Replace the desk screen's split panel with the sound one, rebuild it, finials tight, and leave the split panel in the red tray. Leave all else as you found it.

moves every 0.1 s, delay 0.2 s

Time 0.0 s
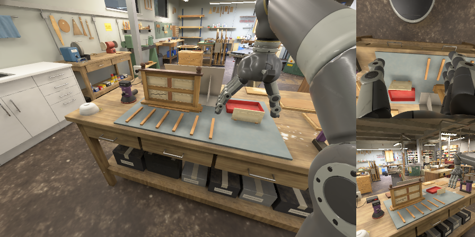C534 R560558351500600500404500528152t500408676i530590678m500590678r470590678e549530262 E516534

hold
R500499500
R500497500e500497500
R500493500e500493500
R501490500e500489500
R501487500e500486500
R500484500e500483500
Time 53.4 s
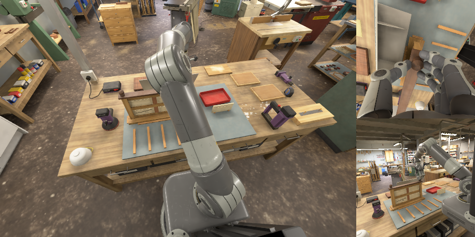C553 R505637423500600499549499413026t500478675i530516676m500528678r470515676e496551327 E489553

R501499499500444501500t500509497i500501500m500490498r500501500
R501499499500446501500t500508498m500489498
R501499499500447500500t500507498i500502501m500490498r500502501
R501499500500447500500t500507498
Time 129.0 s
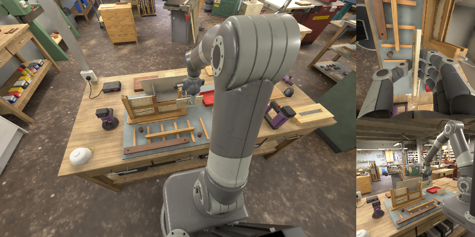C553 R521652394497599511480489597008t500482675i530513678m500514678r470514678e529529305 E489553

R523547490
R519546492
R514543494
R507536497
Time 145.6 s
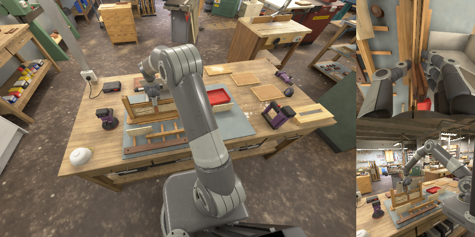C553 R460667413498600509479491597014t500480676i530517679m500517678r470517678e503551330 E489553

R501471500
R500471500
R500472500
R500472500
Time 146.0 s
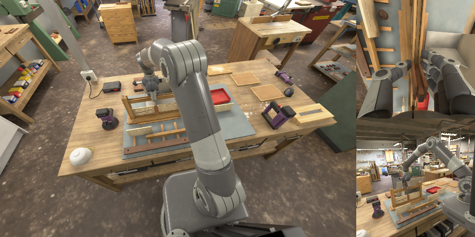C553 R460655413498600509479491597014t500480676i530517679m500517678r470517678e504547326 E489553

R501473499
R502477496
R503483492
R506491485
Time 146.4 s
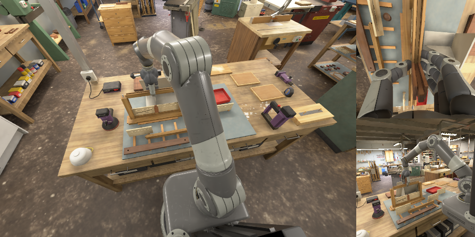C553 R460643413498600509479491597014t500480676i530517679m500517678r470517678e506544323 E489553

R509496479
R516499473
R523499471
R530500474
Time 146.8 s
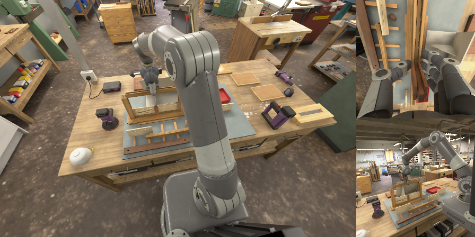C553 R463640407498600509479491597014t500480676i530517679m500517678r470517678e508540318 E489553

R534502479
R532509483
R527518485
R520528490
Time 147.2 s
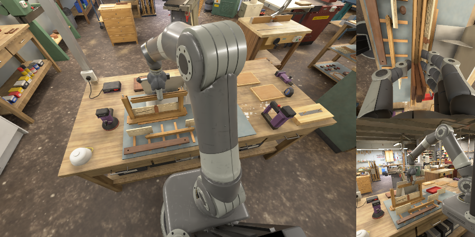C553 R475640396498600509479491597014t500480676i530517679m500517678r470517678e515532308 E489553

R512535494
R509540496t500523490i500485494r500487495
R507541496
R507541495
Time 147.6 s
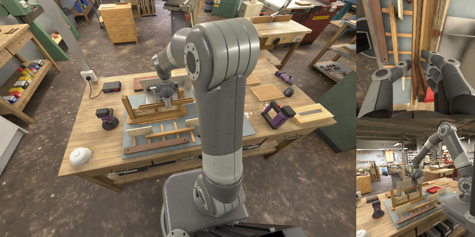C553 R484652391498600509479491597014t500480676i530517679m500517678r470517678e518531307 E489553

R506541496
R505539497
R504536498
R502534499
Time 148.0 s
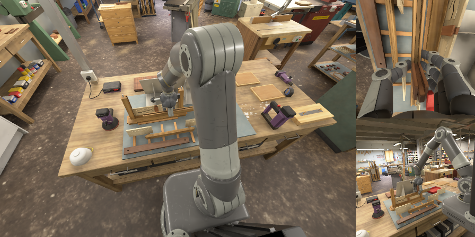C553 R487670390498600508479491597014t500480676i530517678m500517678r470517678e515536315 E489553

R501532499
R500531500
R500529500
R500525500
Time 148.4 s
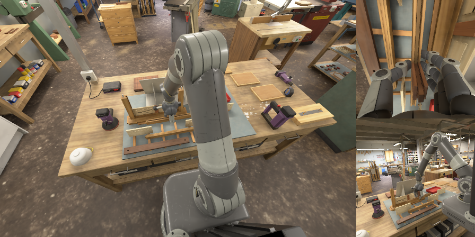C553 R488688389498600508479491597014t500480676i530517678m500517678r470517678e512544325 E489553

R500519500
R500512499
R500508499t500518493i500488495m500491496r500490497
R500504500t500506498i500496499m500497499r500497499
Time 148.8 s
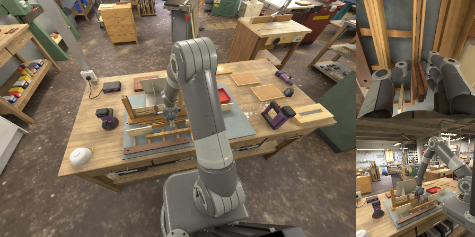C553 R488697389498600508479491597014t500480676i530517678m500517678r470517678e510548330 E489553

Rt500499500i500501500m500501500r500501500
Rt500498500i500502500m500502500r500502500
Rt500497500i500503500m500504500r500503500
Rt500496500i500504500m500504500r500504500
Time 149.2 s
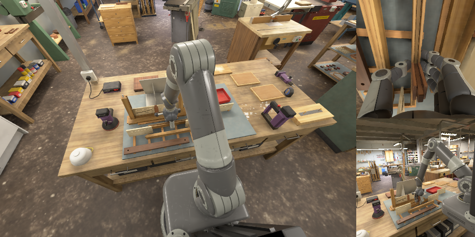C553 R488700389498600509479491597016t500478676i530517679m500518678r470518678e509549331 E489553

Rt500491500i500511500m500509500r500510500
Ri500509500
Rt500495500
hold
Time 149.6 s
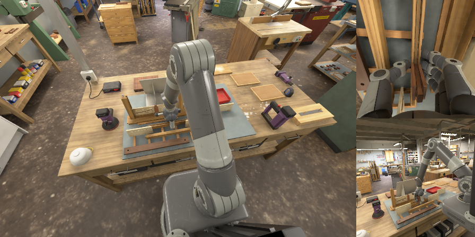C553 R488700389498600509479491597025t500474676i530522679m500523678r470522678e509549331 E489553

hold
hold
R500493500i500500499
R500485500
R501472499
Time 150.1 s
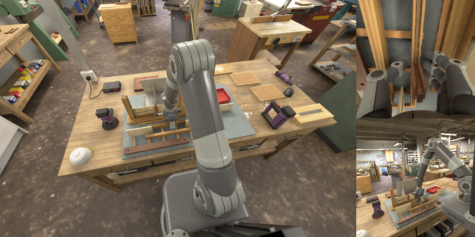C553 R488700389498600509479491597036t500469676i530529679m500528678r470529678e509549331 E489553

R501462499
R500455500
R499454501t500503499i500498500m500498500r500497499
R492459504t500505499i500499500
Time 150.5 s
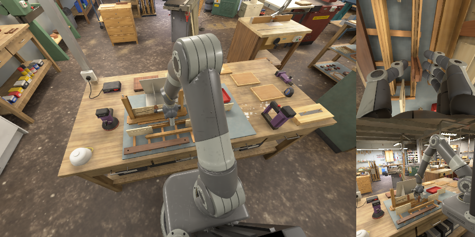C553 R488688389498600509479491597036t500469676i530529678m500528678r470529678e512543325 E489553

R484466507499500501500t500503500i500498500r500498500
R472478513500500502500t500504499m500498500r500498500
R462490518500500502500t500499500m500499500r500499500
R456500521500500502500t500499500
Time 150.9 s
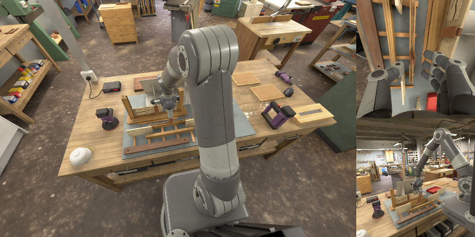C553 R485670391497600509479491597031t500472676i530527678m500526678r470527678e515536316 E489553

R454505522500500502500
R454506521500500503500
R455506521501500503500
R458505520501500503500
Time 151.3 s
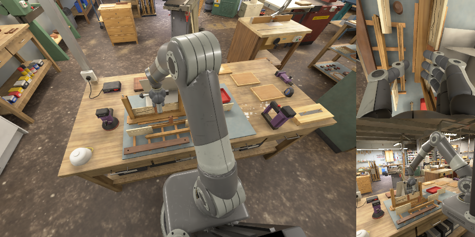C553 R464669400494599508480491597030t500472676i530527678m500526678r470526678e505545324 E489553

R462505517501500503500
R473504513
R483502508501500502500
R493500504
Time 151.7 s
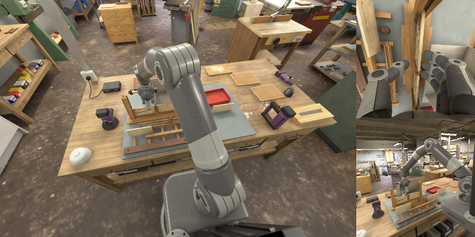C553 R448671408491599509480490597030t500472676i530527678m500526678r470526678e499552329 E489553

hold
R500500500
hold
hold
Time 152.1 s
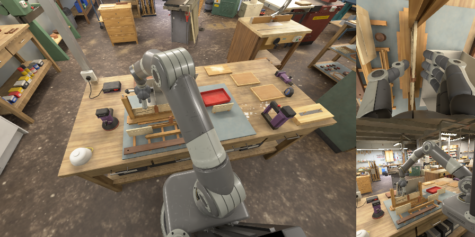C553 R443672410489599509480489597030t500472676i530527678m500526678r470526678e497555331 E489553

hold
R501506500
R501514500
R500523500
R500526500
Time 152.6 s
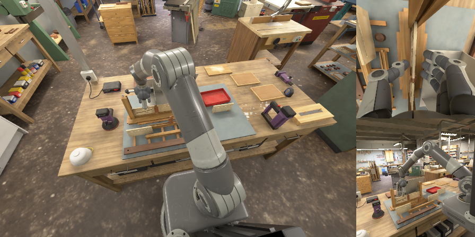C553 R443672410489599510481488597030t500472676i530527678m500526678r470526678e497555331 E489553

R500522499
R500514500
R501507499
hold
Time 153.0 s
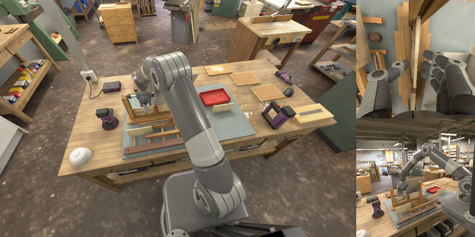C553 R443682410489599509480489597030t500472676i530527678m500526678r470526678e495559334 E489553

hold
Rt500504500i500497500m500496500r500497500
Ri500496500r500496500
Rt500504500m500495500r500496500
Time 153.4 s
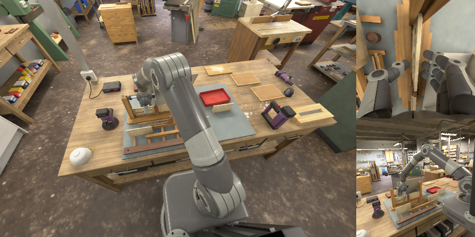C553 R443684410489599510480488597030t500472676i530527678m500526678r470526678e495560335 E489553

R500500500t500504500i500496500m500495500r500496500
Rt500504500i500496500m500495500r500496500
Rt500504500i500496500m500495500r500496500
Rt500504500i500496500m500495500r500496500
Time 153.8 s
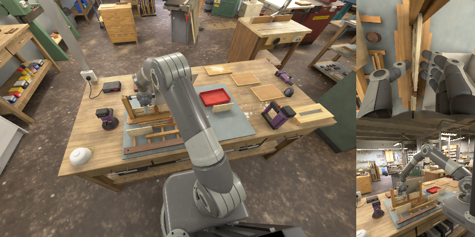C553 R443684410489599510481488597020t500476676i530522678m500520678r470521678e495560335 E489553

Rt500504500i500496500m500495500r500496500
Rt500504500i500496500m500495500r500496500
Rt500499500i500496500m500500499r500496500
Rt500499500i500496500m500501499r500496500
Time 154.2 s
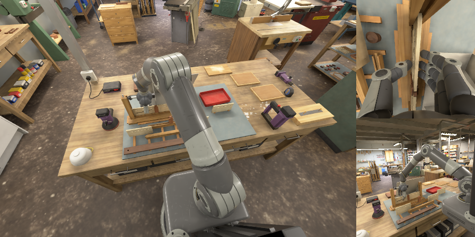C553 R443684410489599510481488597011t500480676i530517678m500515678r470516678e495560335 E489553

Ri500496500m500501500r500501500
R500500500t500505499i500499500m500497500r500499500
Rt500512495i500497498m500493498r500496498
Rt500519492i500493496m500490496r500491496
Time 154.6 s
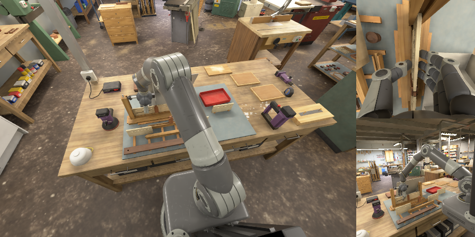C553 R443684410489599510481488597013t500479676i530515678m500516678r470515678e495560335 E489553

Rt500519492i500491496m500490496r500490496
hold
Rt500517493
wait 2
R500494500
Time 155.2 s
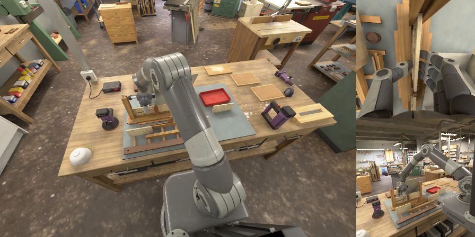C553 R443684410489599509481488597008t500482675i530514677m500514678r470514677e495560335 E489553

R500487500
R500475500
R500466500
R500459500
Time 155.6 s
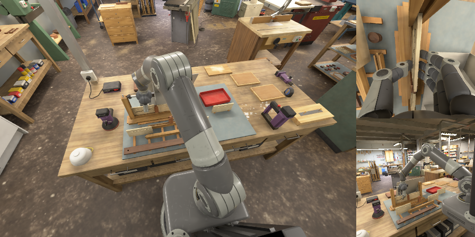C553 R443681410489599510480488597008t500482675i530514677m500514678r470514677e495559334 E489553

R501457500
R501455500
R500455500
R499455500
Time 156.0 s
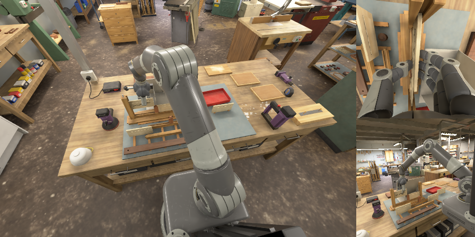C553 R443660410489599510481488597008t500482675i530514677m500514678r470514677e499550327 E489553

R500457500
R500457500
R501458501
R507467502
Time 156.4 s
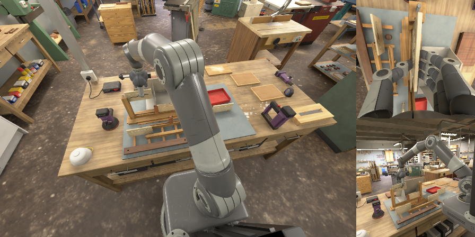C553 R443641410489599510481488597008t500482675i530514677m500514678r470514677e501545323 E489553

R515478506501500500500
R528487513502500501500
R539493518503500501500
R546495520503499501500
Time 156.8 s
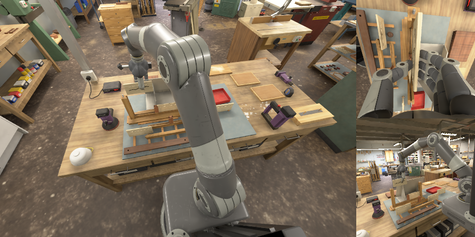C553 R448631412489599511480487597008t500482675i530514677m500514678r470514677e504543321 E489553

R549495521504499501500
R550494522504500501500
R550494521504499501500
R549494522504499501500
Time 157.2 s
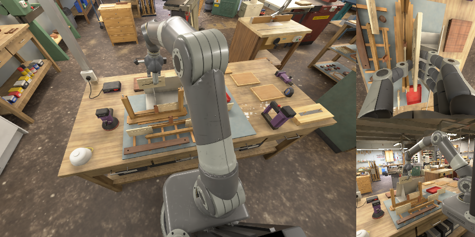C553 R471628422487598517480481596008t500482675i530514677m500514678r470514677e514539321 E489553

R549494521504500501500
R549494521504500501500
R550495521504499501500
R550495522504499501500
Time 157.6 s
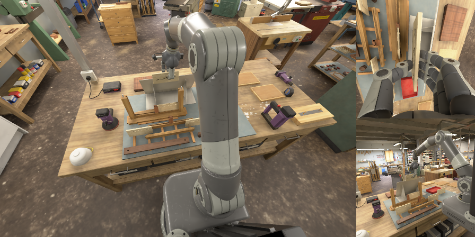C553 R489626431485596522479475595008t500482675i530514677m500514678r470514677e521539321 E489553

R549495522505499501500
R549494522505500501500
R549494521504500501500
R549494521504499501500
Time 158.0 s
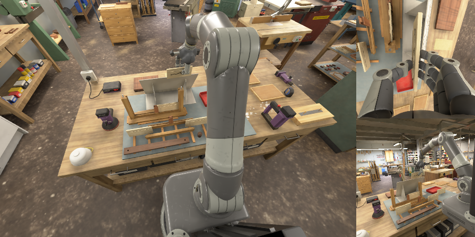C553 R514623442483594529478468592008t500482675i530514677m500514678r470514677e531540325 E489553

R549495522505499501500
R549495521505500501500
R549494521504500501500
R549495522504499501500
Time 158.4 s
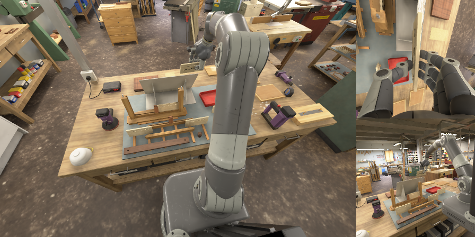C553 R533621450481592533478463590008t500482675i530514677m500514678r470514677e538543329 E489553

R549497522505499501500
R548506521505500501500
R545516519504500501500
R536530516503500500500
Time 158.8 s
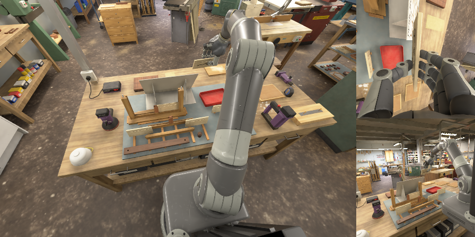C553 R554620460480590539477457587008t500482675i530514677m500514678r470514677e548550335 E489553

R527542512503500500500
R519548509
R515550507502500500500
R514552506502500500500
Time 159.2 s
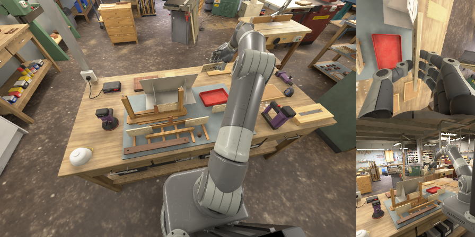C553 R570637467479588542477454586008t500482675i530514677m500514678r470514677e559563343 E489553

R513552505502500500500
R513552505502500500500
R513551505
R512549506501500500500
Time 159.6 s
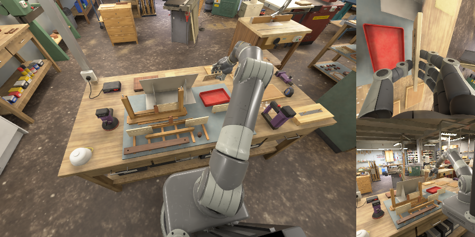C553 R576660470479587544477452584008t500482675i530514677m500514678r470514677e564573348 E489553

R511543505502500501500
R508532503
R506519502
R502508501
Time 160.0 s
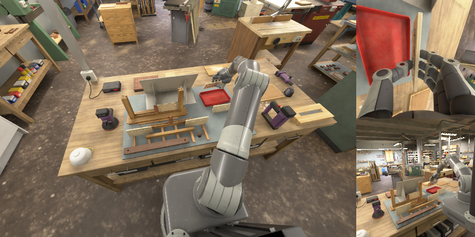C553 R581679472478586545477450584008t500482675i530514677m500514678r470514677e569585352 E489553

hold
hold
hold
hold
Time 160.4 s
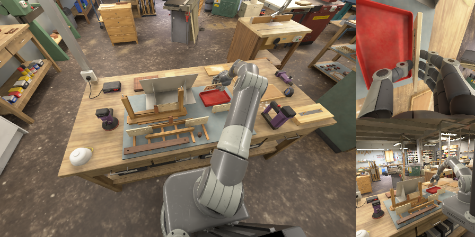C553 R582681472478586546477450584008t500482675i530514677m500514678r470514677e570587352 E489553

hold
hold
R500499499
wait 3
R500504499500501500500
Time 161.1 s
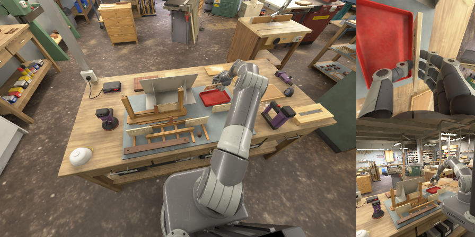C553 R582681472478586546477450584008t500482675i530514677m500514678r470514677e570586352 E489553

R500509498500502500500
R500516498500502500500
R500520499
R500520499
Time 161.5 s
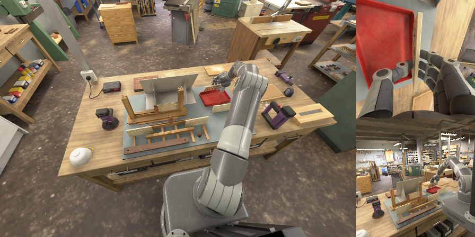C553 R582685472479586546479450584008t500482675i530514677m500514678r470514677e570587353 E489553

R500517499
R500512499t500516494m500489496
R500508500t500512495i500493497m500492497r500493498
R501504499t500504498i500498499m500497499r500498499
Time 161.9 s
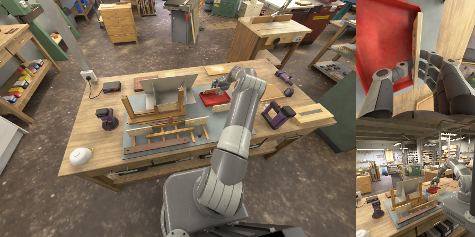C553 R582692471479586546479450584008t500482675i530514677m500514678r470514677e571591353 E489553

R501501497t500499500i500501500m500501500r500501500
R501500495499500500500t500498500i500502500m500502500r500502500
R501501494t500501500i500501500m500501500r500501500
R501501494t500500499i500502500m500502500r500501500
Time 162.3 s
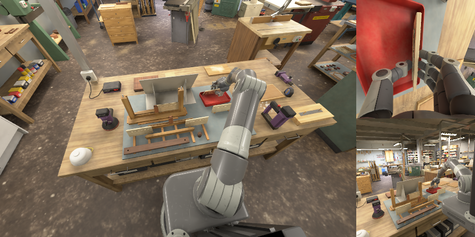C553 R582694471479586546479450584011t500480676i530515677m500515678r470515678e571591354 E489553

R501501493t500497500i500504500m500504500r500504500
R502501493499500500500t500490500i500510500m500510500r500511500
R502501494t500493500i500505500m500505500r500506500
R502502493499500499500t500487499i500509500m500510500r500510500
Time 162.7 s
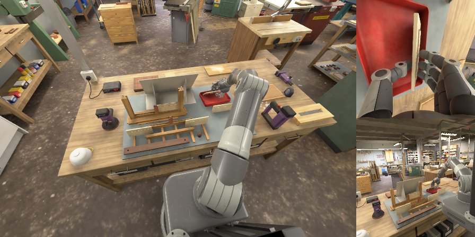C553 R583695467479587545479451585019t500477676i530519677m500519678r470519678e572589352 E489553

R502502493t500491499i500505500m500505500r500504500
R502501493499500500500t500487499i500508500m500509500r500508500
R501501494t500490500i500506501r500506500
R501501496t500490500i500507501m500507500r500507500
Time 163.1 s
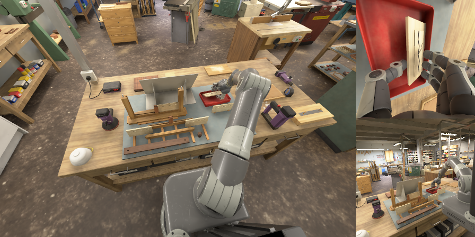C553 R584696464480587544479452585040t500464675i530528677m500528678r470528678e573587351 E489553

R501501496t500495500i500507500m500507500r500507500
R501500497499500500500t500501501i500506500
R500499498t500501501i500506500m500506500r500506500
hold
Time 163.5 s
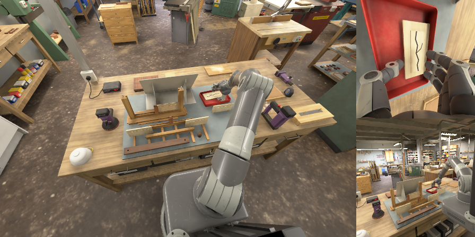C553 R584696463480588544479452585055t500456675i530535678m500535678r470535678e574586351 E489553

R500500500i500503500
hold
hold
hold
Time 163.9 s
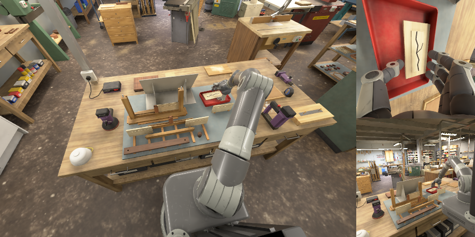C553 R584696463480588543479453586059t500458676i530540678m500540678r470540678e573586351 E489553

R499492500
R500484500
R500473500
R500467498t500504500i500496500m500496500r500496500
R502469491497500499500t500512500i500488500m500488500r500488500
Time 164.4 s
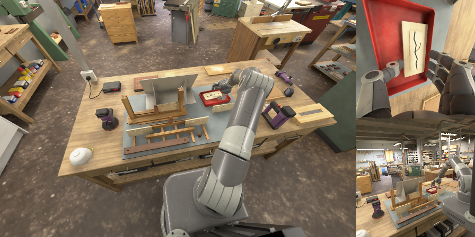C553 R584693463480588543479453586059t500458676i530540678m500540678r470540678e573584350 E489553

R504477481494501499500t500512500i500488500
R507483470491501498500t500504500i500498500m500498500r500498500
R510487460488501497500t500506498i500497499m500498499r500498499
R511491454486502497500t500504500i500497500m500497500r500497500
